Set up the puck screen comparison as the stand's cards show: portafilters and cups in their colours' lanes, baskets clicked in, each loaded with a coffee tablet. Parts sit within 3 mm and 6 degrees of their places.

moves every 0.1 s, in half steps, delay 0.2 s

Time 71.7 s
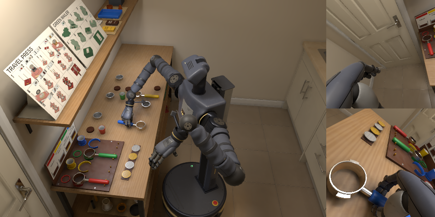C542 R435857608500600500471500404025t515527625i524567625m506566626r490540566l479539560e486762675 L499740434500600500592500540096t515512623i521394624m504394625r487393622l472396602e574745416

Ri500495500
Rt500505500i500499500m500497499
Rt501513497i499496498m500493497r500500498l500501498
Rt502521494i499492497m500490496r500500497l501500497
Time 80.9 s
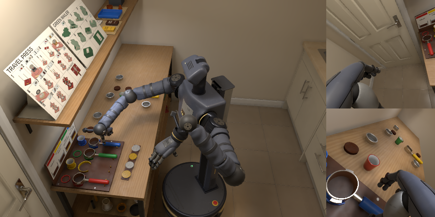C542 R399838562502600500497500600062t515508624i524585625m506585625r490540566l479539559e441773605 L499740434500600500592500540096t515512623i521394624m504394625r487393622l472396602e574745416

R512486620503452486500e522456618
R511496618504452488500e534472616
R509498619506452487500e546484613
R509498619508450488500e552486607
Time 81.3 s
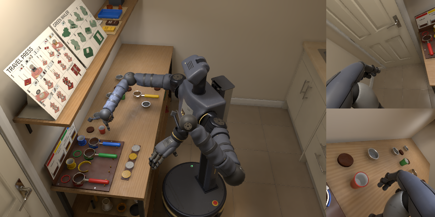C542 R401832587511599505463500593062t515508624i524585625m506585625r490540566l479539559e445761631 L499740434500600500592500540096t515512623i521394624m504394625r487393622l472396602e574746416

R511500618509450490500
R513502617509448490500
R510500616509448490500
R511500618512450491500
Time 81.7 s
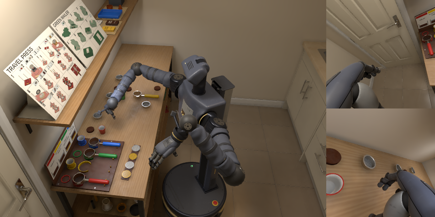C542 R404832613515598515431500573062t515508624i524585625m506585625r490540566l479539559e459759654 L499740434500600500592500540096t515512623i521394624m504394625r487393622l472396602e574746416

R513500617512450493500
R513500617513448495500
R513500617511450496500
R513500619512450498500
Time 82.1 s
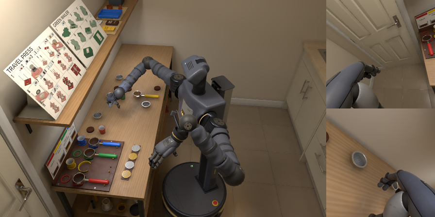C542 R406832639513595529409500542062t515508624i524585625m506585625r490540566l479539559e480760672 L499740434500600500592500539096t515512623i521394624m504394625r487393622l472396602e574746416

R513500619513452499500
R515500618513452499500
R514504615513456499500
R513512606511460500500
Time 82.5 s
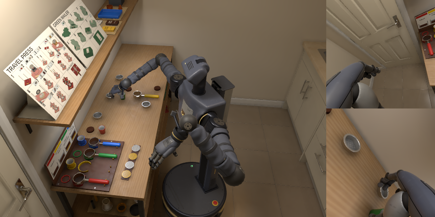C542 R409832665502592540400500506062t515508624i524585625m506585625r490540566l479539559e502760681 L499740434500600500592500540096t515512623i521394624m504394625r487393622l472396602e574746416

R509518584507468502500
R504524556505480502500
R502522527
R501510508501498502500
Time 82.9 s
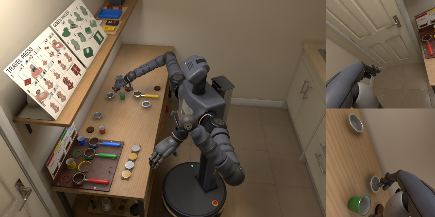C542 R411836687490588546402500478062t515508624i524585625m506585625r490540566l479539559e510758682 L499740434500600500592500540096t515512623i521394624m504394625r487393622l472396602e574746416

hold
hold
hold
R499518498
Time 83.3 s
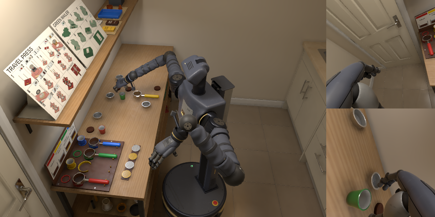C542 R411837688489588546403500477062t515508624i524585625m506585625r490540566l479539559e511758682 L499740434500600500592500540096t515512623i521394624m504394625r487393622l472396602e574746416

R499536496
R497548497e480516497 Le500498500
R498550501
R500538500
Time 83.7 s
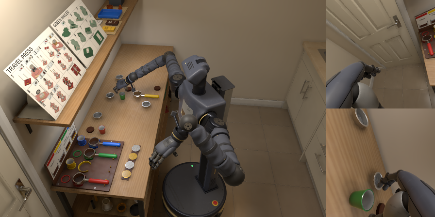C542 R411842688489588546403500477062t515508624i524585625m506585625r490540566l479539559e508760682 L499740434500600500592500540096t515512623i521394624m504394625r487393622l472396602e574746416

R502524499
R502510499
hold
R500500500
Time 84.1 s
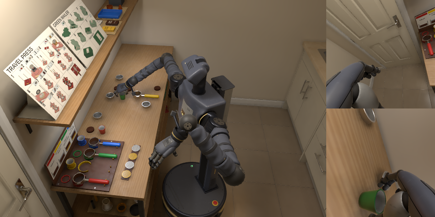C542 R411850688489588546403499477062t515508624i524585625m506585625r490540566l479539559e505761681 L499740434500600500592500539096t515512623i521394624m504394625r487393622l472396602e574746416

hold
Rt500505500i500496500m500496500
Ri500495500m500495500
Rt500505500i500495500m500495500
Rt500504500i500495500m500495500
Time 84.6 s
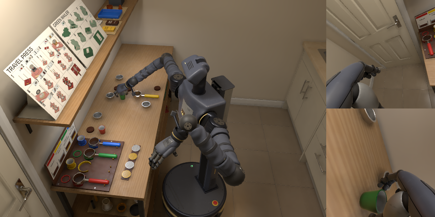C542 R411850688489588546403500478056t515512624i524582625m506582625r490540566l479539559e505761681 L499740434500600500592500540096t515512623i521394624m504394625r487393622l472396602e574746416

Rt500504500i500495500m500495500
Rt500504500i500495500m500495500
Rt500504500i500495500m500495500
Rt499500500i500499500m500499500
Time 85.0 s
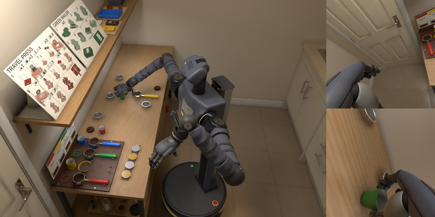C542 R411850688489588546403500477046t515515624i524576625m506576626r490540566l479539559e505761681 L499740434500600500592500540096t515512623i521394624m504394625r487393622l472396602e574746416

Rt500506499i499498499m500498499r500500499
Rt500511498i499496499m500496498r500500497l500500497
Rt501514498i499494499m500494498
R500490500r500500497
R500478500i500493499m500493498r500500497l501501498
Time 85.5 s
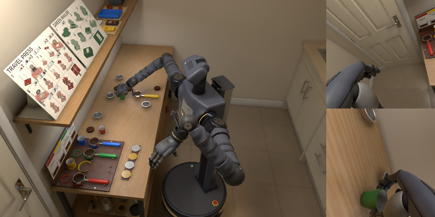C542 R411850688489588546403500478044t515517624i524575625m506576625r490540564l479539558e505761681 L499740434500600500592500540096t515512623i521394624m504394625r487393622l472396602e574746416

R502462499500498500500t501513498l501501498
R502446499500496500500m500493499r500500497l501501498
R508426499500494500500i499493499r500500497l500500498
R516414498500492500500e549480505
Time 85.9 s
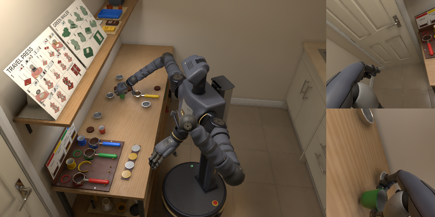C542 R411844688489588546403500476044t515517624i524575625m507575625r490540561l479540555e509759682 L498740434500600500592500540096t515512623i521394624m504394625r487393622l472396602e574746416

R534426493500492500500r500501498l500500498e564482505
R550450490500492500500e565484503
R550478491e554490501
R538498494500496500500r500501499l500501499e536496499
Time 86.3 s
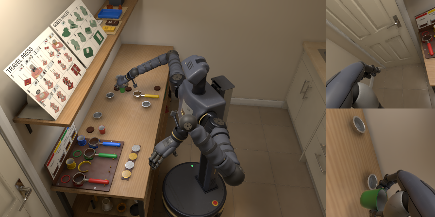C542 R416828687486588545404499471043t515517624i524575625m507575625r490540558l479540553e521755683 L499740434500600500592500540096t515512623i521394624m504394625r487393622l472396602e574746416

R519506495
hold
Rr499501499
hold
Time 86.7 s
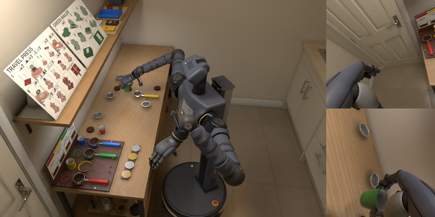C542 R423827685485588545405499469043t516517624i524575625m507575625r490541557l478541552e526755683 L499740434500600500592500540096t515512623i521394624m504394625r487393622l472396602e574746416

hold
B500500505
B500500515
B500500527
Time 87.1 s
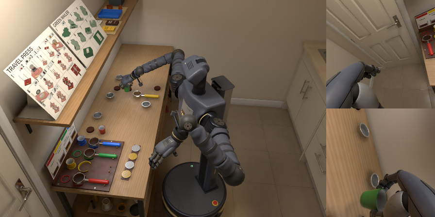C542 R422827684484588544405499468043t515517624i524575625m507575625r490542556l478541551e526755683 L500740433500600500592500540096t515512623i521394624m504394625r487393622l472396602e574746416

R499498498 L503500497 B500500537
B500500546
R499498498 B500500555
R499500498 B500500562
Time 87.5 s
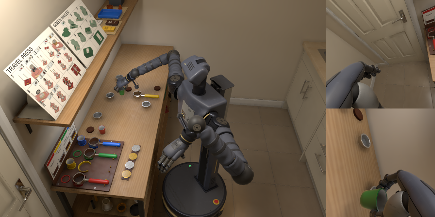C542 R407827667479588542410499457043t516517624i524575625m507575625r490542556l478541551e513755679 L515740427500600500586500551096t515512623i521394624m504394625r487393622l472396602e589746418

R499500498 L502500499 B500500568
R499498498 B500500573
B500500577
R501498497 B500500580
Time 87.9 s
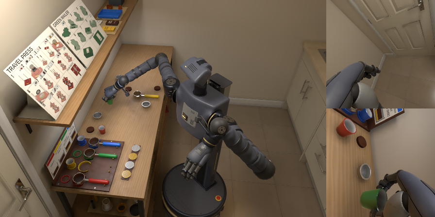C542 R389827637472588538419499441043t516517624i524575625m507575625r490542556l478541551e488755666 L539740421500600500575500566096t515512623i521394624m504394625r487393622l472396602e616746427

B500500580
B500500579
B500500577
B500500573
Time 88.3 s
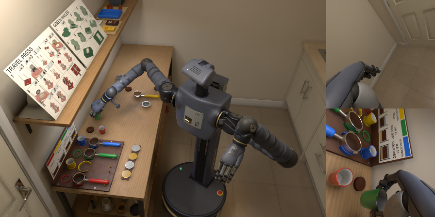C542 R374827588463588529438500422043t516517624i524575625m507575625r490542556l478541551e464755646 L576740420500600500555500583096t515512623i521394624m504394625r487393622l472396602e645746444

B500500568
R501500502 B500500561
B500500553
R499500503 B500500544
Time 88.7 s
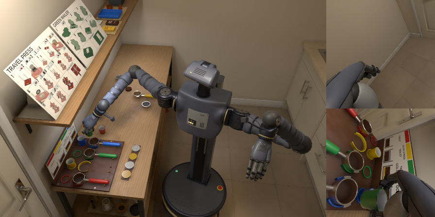C542 R372827551458588521454500411043t516517624i524575625m507575625r490542556l478541551e447755624 L603740426500600500537500593096t515512623i521394624m504394625r487393622l472396602e667746464

R499500503 L498500501 B500500535
B500500525
B500500514
R500500504 L497500499
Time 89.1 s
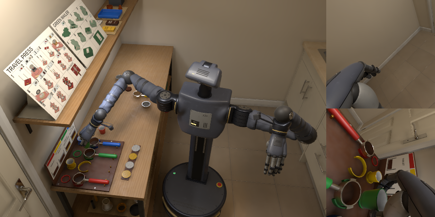C542 R373827534456588517463500407043t516517624i524575625m507575625r490542556l478541551e441755611 L614740430500600500529500596096t515512623i521394624m504394625r487393622l472396602e676746476

hold
hold
hold
hold
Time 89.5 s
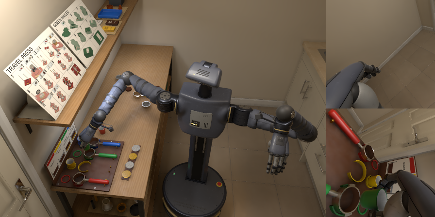C542 R373827533456588517464500407043t516517624i524575625m507575625r490542556l478541551e441754610 L615740430500600500528500596096t515512623i521394624m504394625r487393622l472396602e677746477

R488504502
R470512505500498500500
R450524509500494500500
R435532510500492500500
R430538512502492499500e464496452
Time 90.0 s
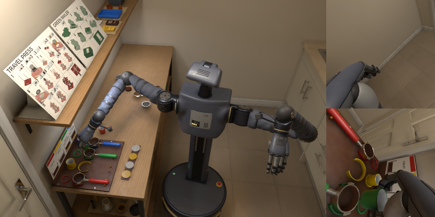C542 R369829533456588516465500406043t516517624i524575625m507575625r490542556l478541551e438753607 L615740430500600500528500596096t515512623i521394624m504394625r487393622l472396602e677746477

R435540510500492500500
R456536508
R477530507501498502500
R493516503
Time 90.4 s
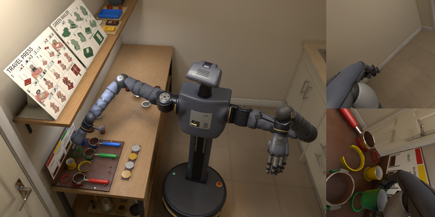C542 R354838536455588514470500405043t516517624i524575625m507575625r490542556l478541551e431754598 L615740430500600500528500596096t515512623i521394624m504394625r487393622l472396602e677746477

hold
hold
R500500500
hold
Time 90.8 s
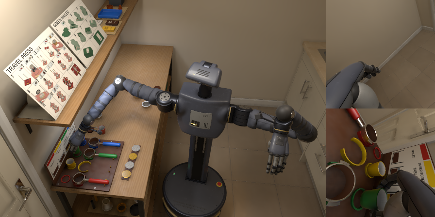C542 R353841536455588514471500404043t516517624i524575625m507575625r490542556l478541551e430754597 L615740430500600500528500596096t515512623i521394624m504394625r487393622l472396602e677746477

hold
hold
hold
R502498499
hold
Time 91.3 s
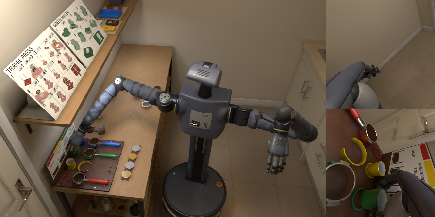C542 R353841536455588514471500404043t516517624i524575625m507575625r490542556l478541551e430755596 L615740430500600500528500596096t515512623i521394624m504394625r487393622l472396602e677746477

R502500499
hold
hold
hold
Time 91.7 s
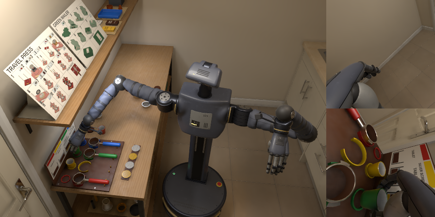C542 R353841536455588514471500404043t516517624i524575625m507575625r490542556l478541551e430754596 L615740430500600500528500596096t515512623i521394624m504394625r487393622l472396602e677746477

R498508501
R497518503
R498520501
R500518500
R500516500
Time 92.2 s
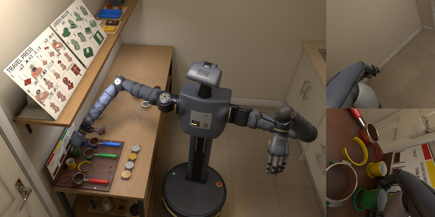C542 R352844536455588514471500404043t516517624i524575625m507575625r490542556l478541551e429755595 L615740430500600500528500596096t515512623i521394624m504394625r487393622l472396602e677746477

R500514500
R500508500
hold
R501500502
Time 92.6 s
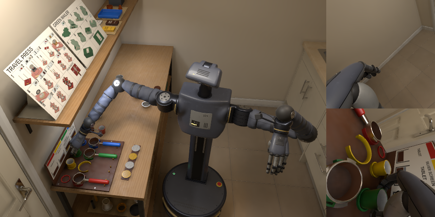C542 R352847536455588514471500404043t516517624i524575625m507575625r490542556l478541551e428756593 L615740430500600500528500596096t515512623i521394624m504394625r487393622l472396602e677746477

hold
hold
hold
Rt501507499i500497500m500497499
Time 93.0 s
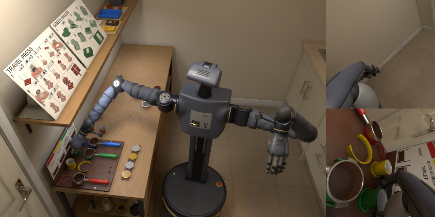C542 R352847536455588514471500404043t516517624i524575625m507575625r490542556l478541551e429756593 L615740430500600500528500596096t515512623i521394624m504394625r487393622l472396602e677746477

Rt501500500i500499500m500499500
R500498500t500498500i500501500m500502500
Rt500497500i500503500m500503500
Rt499497500i500504500m500504500
Rt499493500i500508500m500508500r500499502l500499502
Rt499495500i500507500m500507500l500499504
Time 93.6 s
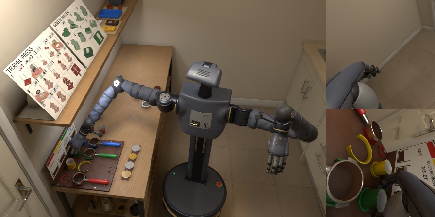C542 R352847536455588514471500404050t516513624i524578625m507578625r490542556l478541551e429756594 L615740430500600500528500596096t515512623i521394624m504394625r487393622l472396602e677746477

Rr500499506l500499503
Rr500499504l501498503
Rl501498503
Rr500500502l501499503
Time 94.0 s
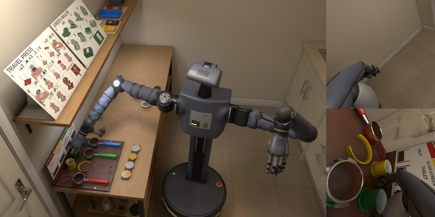C542 R352847536455588514471500404061t515508624i524584625m507585625r490540561l478540555e429756594 L615740430500600500528500596096t515512623i521394624m504394625r487393622l472396602e677746477

R500498500r500500502
R500492500r500500502l501500502
R500482500r500500502l500500502
R504470505499504498500r500500502
R511458513499512498500e516478526
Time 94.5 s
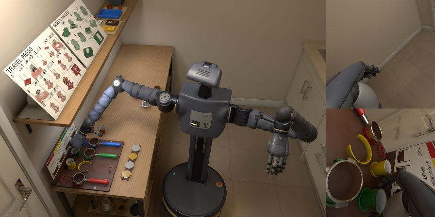C542 R352845536455588514471500404062t515508624i524584625m507585625r490540564l479539559e429755594 L615740430500600500528500596096t515512623i521394624m504394625r487393622l472396602e677746477

R514450520500520500500r500500501
R522456534500530500500
R533468554500540500500
R542480570500548500500e548524565
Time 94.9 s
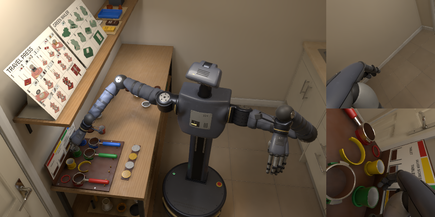C542 R356836541458588520457500410062t515508624i524585625m507585625r490540566l478539560e434752602 L615740430500600500528500596096t515512623i521394624m504394625r487393622l472396602e677746477

R545488577500554500500e551528562
R548494580500556500500e547526550
R550498581500558500500
R548500580500558500500
